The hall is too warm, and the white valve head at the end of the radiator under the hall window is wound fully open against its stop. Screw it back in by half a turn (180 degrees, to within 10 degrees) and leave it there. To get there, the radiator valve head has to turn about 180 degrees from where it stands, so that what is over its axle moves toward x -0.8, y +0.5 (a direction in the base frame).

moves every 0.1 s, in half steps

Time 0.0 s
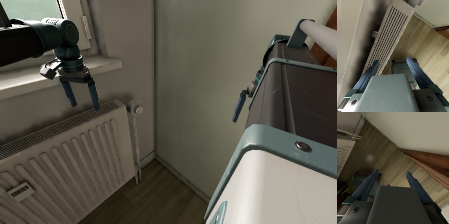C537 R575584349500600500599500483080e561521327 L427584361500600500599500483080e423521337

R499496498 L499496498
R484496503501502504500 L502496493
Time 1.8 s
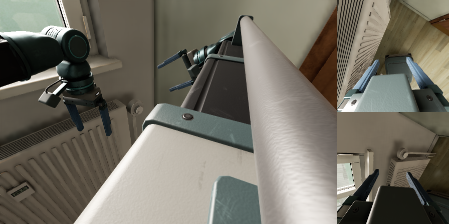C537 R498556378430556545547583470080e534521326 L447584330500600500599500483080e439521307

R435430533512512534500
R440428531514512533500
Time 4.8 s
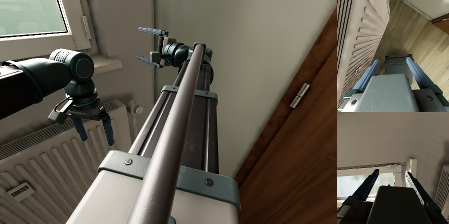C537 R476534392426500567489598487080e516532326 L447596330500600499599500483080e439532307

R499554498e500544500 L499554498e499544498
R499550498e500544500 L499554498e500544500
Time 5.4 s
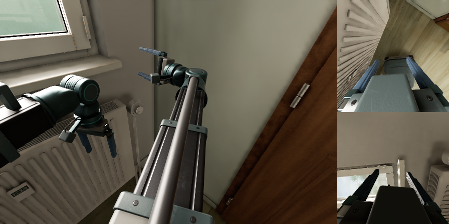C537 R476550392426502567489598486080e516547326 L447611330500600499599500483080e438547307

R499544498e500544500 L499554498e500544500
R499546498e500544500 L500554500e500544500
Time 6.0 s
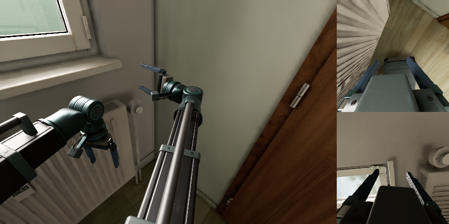C537 R476565392426502567490598486080e516562326 L447626330500600499599500483080e438562307

R499546498e500544500 L499554498e500544500
R499546498e500544500 L499554498e500544500
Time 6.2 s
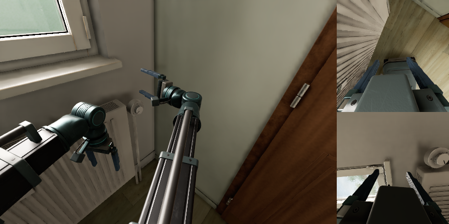C537 R476570392426502567490598486080e516567326 L447631330500600499599500483080e438567307

R499546498e500544500 L500554500e500544500
R499544498e500544500 L500554500e500544500
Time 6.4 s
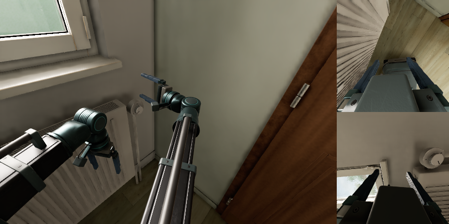C537 R476575392426502567490598486080e516572326 L447636330500600499599500483080e439572307

R499544498e500544500 L499554498e500544500
R499546498e500544500 L499554498e498544499
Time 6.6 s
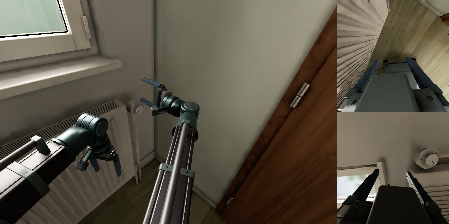C537 R476580392426502567489598486080e516577326 L447641330500600499599500483080e439577307

R499546498e500544500 L499556498e500544500
R499546498e500544500 L499556498e500544500
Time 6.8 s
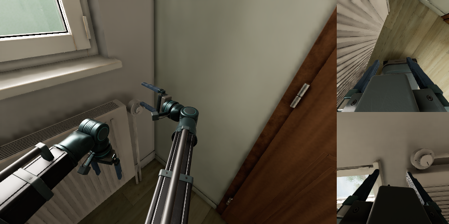C537 R476585392426502567490598486080e516582326 L447646330500600499599500483080e438582307

R499544498e500544500 L499554498e500544500
R499544498e500544500 L500554500e500544500
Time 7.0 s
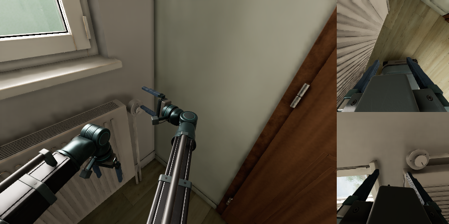C537 R476590392426502567489598486080e516587326 L447651330500600499599500483080e438587307

R499544498e500544500 L500552500e500544500
R499544498e500544500 L500554500e498544501
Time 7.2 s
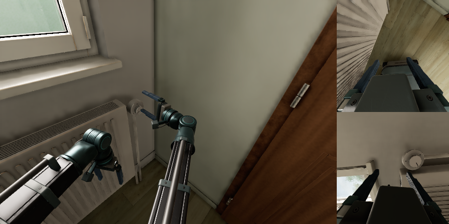C537 R476595392426501567489598486080e516592326 L447656330500600499599500483080e439592307

R499544498e500544500 L499552498e498544501
R499538498e500544500 L499546498e498544501
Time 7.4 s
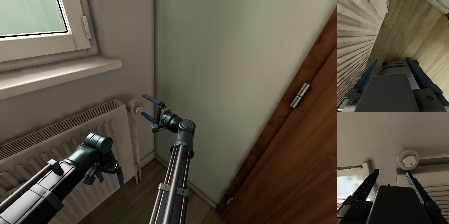C537 R476600392426501567489598486080e516597326 L447661330500600499599500483080e438597307

R499530498e500540500 L499538498e500540500
R499522498e500528500 L500526500e500528500
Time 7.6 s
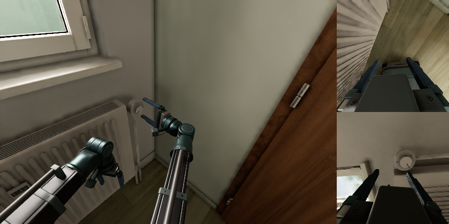C537 R476603392426500567488598487080e516602325 L447666330500600499599500483080e438602307

R499512498e501516502 L500514500e500516500
R500504500
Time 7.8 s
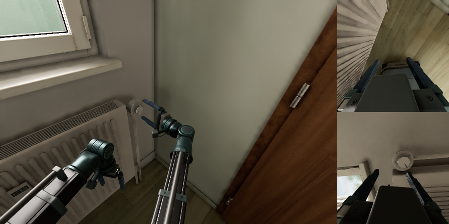C537 R476604392426500567488598487080e516604325 L447667330500600499599500483080e439604307

hold
R499496498
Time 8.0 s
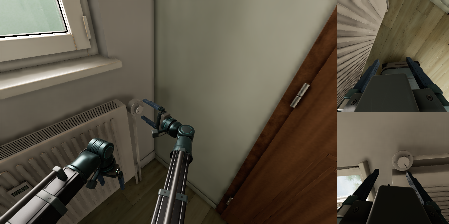C537 R476604392426500567488598487080e516604326 L447667330500600499599500483080e439604307

hold
L499498498
hold
R499504498e500506500 L499504498e498506501
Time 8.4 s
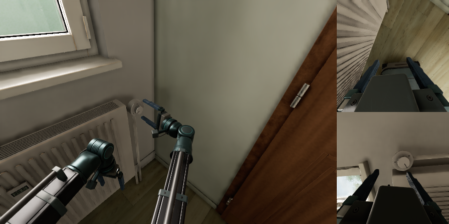C537 R476604392426500567488598487080e516604325 L447667330500600499599500483080e439604307

R499518498e500520500 L500518500e500520500
R500532500e500536500 L500534500e500536500
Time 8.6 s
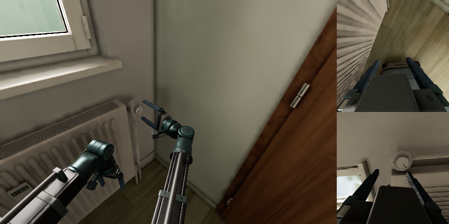C537 R476606392426500567488598487080e516606325 L447669330500600499599500483080e439606307

R500540500e501542502 L500542500e500542500
R499538498e500542500 L499540498e499542498
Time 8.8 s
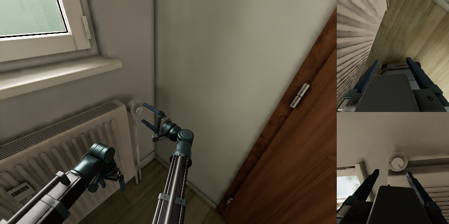C537 R476611392426500567488598487080e516611326 L447674330500600499599500483080e439611307

R499526498e500530500 L499528498e498530499
R499510498
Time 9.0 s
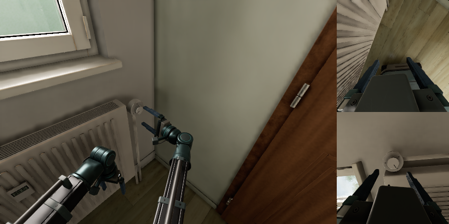C537 R476615392426500567488598487080e516615326 L447677330500600499599500483080e438615307

hold
hold
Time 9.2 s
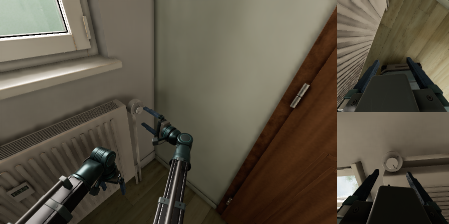C537 R476615392426500567488598487080e516615326 L447678330500600499599500483080e439615307

hold
R498496501498500501478
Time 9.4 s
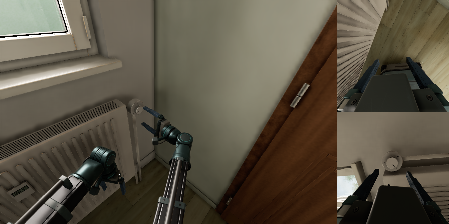C537 R476615392426500567488598487080e516615326 L447677330500600499599500483080e439615307

R493496511494500506500
R484496524487500512500
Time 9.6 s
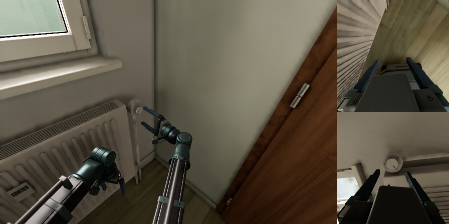C537 R475615394426500567485597484068e515615327 L447677330500600499599500483080e439615307

R480496536482500516500
R477496542481500519500
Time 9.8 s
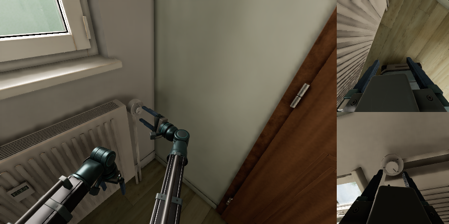C537 R472615398426500567479595477058e514615330 L447677330500600499599500483080e439615307

R474496539482500518500
R472496532482500516500
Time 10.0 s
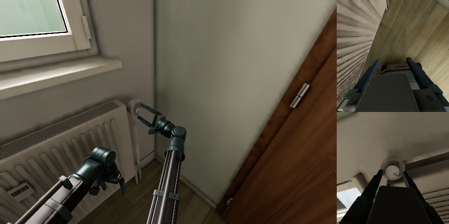C537 R469615403426500567472591470058e511615335 L447677330500600499599500483080e439615307

R479496521484500515500
R487496512487500512500
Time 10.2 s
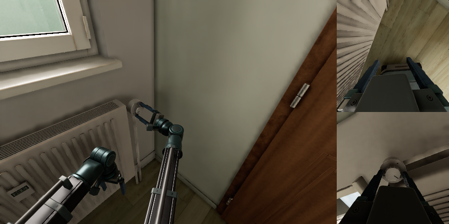C537 R467615405426500567467588465058e509615338 L447677330500600499599500483080e439615307

hold
hold
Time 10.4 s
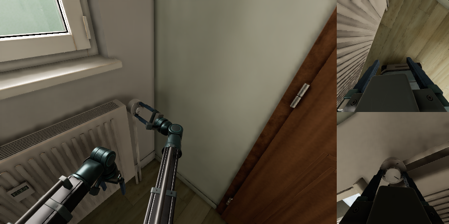C537 R467615405426500567466587463058e509615338 L447677330500600499599500483080e439615307

R499498498500500500500
R499498498500500500460
R499496498500500500460
R499496498500500500460
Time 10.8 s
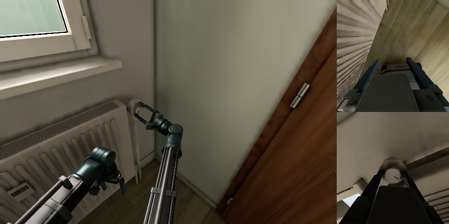C537 R467615405426500567466586463053e509615338 L447677330500600499599500483080e439615307

R499496498500500500460
R499498498500500500490
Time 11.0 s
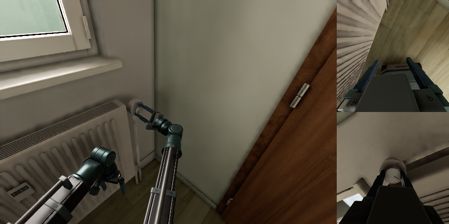C537 R467615405426500567466586463043e509615338 L447677330500600499599500483080e439615307

R499498498500500500490
R499498498500500500490
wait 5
R499498498513500488500
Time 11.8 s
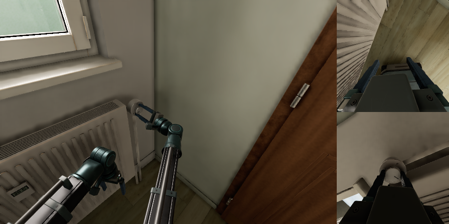C537 R467615405426500567467587464043e509615338 L447677330500600499599500483080e439615307

R499498498531500472500
R499498498552500453500
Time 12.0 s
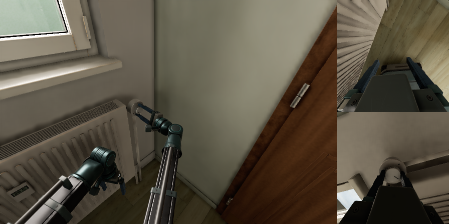C537 R467615405426500567475593473043e509615338 L447677330500600500599500483080e439615307

R499498498571502437500
R499498498579502430500
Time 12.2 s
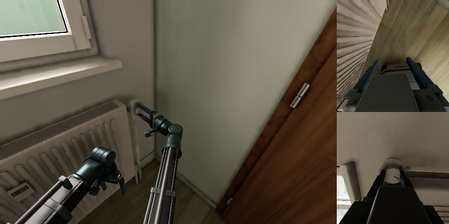C537 R467615405426500568504600505043e509615338 L447677330500600500599500483080e439615307

R499496498581500429500
R499496498581500429500
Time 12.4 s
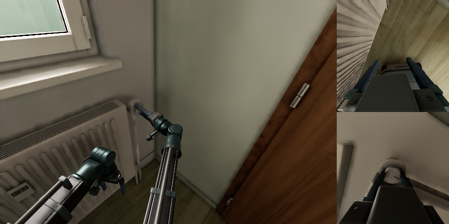C537 R467615405427500568530590533043e508615338 L447677330500600500599500483080e439615307

R499496498581500429500
R499496498581498429500
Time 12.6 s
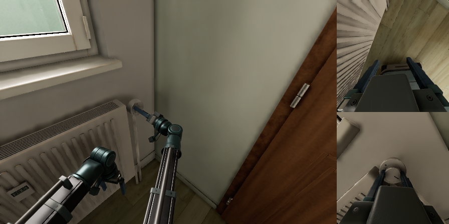C537 R467615405427500568551565556043e508615338 L447677330500600499599500483080e439615307

R499496498580498427500
R499496498580498427500
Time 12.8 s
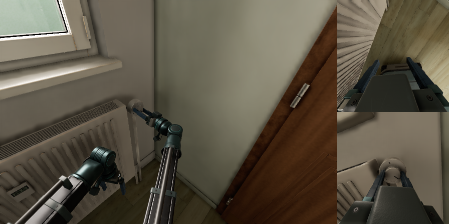C537 R467615405426500568564530570043e508615338 L447677330500600499599500483080e439615307

R499496498580498427500
R499496498580500427500
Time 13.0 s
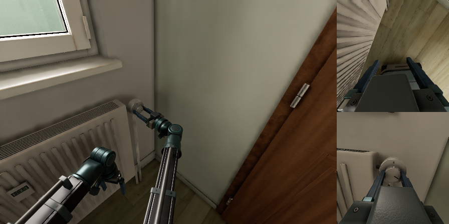C537 R467615405426500568567491573043e509615338 L447677330500600499599500483080e439615307

R499496498581500429500
R499496498580500427500
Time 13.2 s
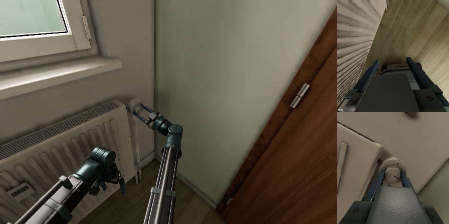C537 R467615405426500567559452565043e509615338 L447677330500600499599500483080e439615307

R499496498577500430500
R499496498561500446500
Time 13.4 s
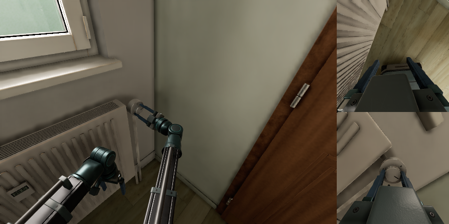C537 R467615405426500567544424548043e509615338 L447677330500600500599500483080e439615307

R499496498541500464500
R499496498521500481500
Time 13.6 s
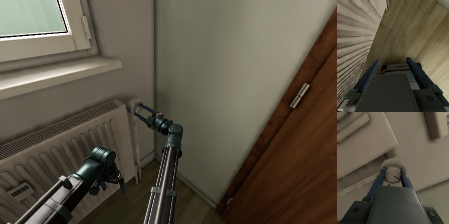C537 R467615405426500567535415538043e509615339 L447677330500600500599500483080e439615307

hold
hold
R499496498500500500537
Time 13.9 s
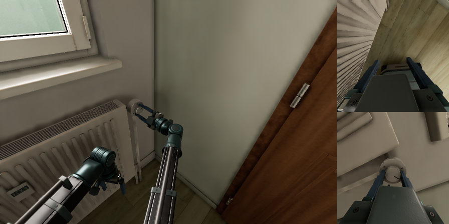C537 R467615405426500567534414537043e509615339 L447677330500600500599500483080e439615307

hold
hold
